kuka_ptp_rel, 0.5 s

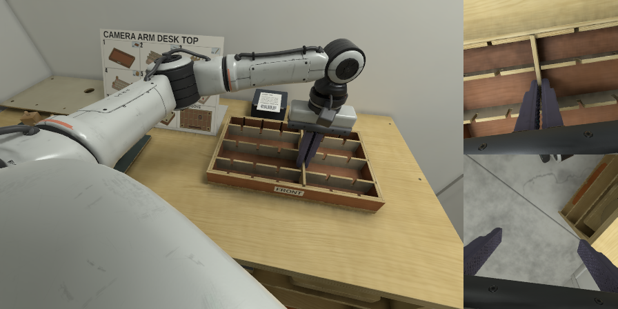R joints 126 82 -106 122 -75 104 -106, 335 -368 161, 0 0 -100, 53 85 0, 128. L joints 82 28 -77 81 83 -98 80, 527 150 55, -2 -1 -100, -49 87 1, 5. Torso joints 347. Base. Head 41 46. Camera 130 53 457, 52 46 -72, 66 -75 0

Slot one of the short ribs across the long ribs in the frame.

R: PTP_REL {A1 -0.02, A2 -0.05, A3 -0.01, A4 -0.06, A5 0.00, A6 -0.02, A7 -0.02}
L: PTP_REL {A1 -0.91, A2 0.10, A3 -0.28, A4 0.38, A5 -0.77, A6 0.95, A7 0.23}
L: GRIP(0.2)
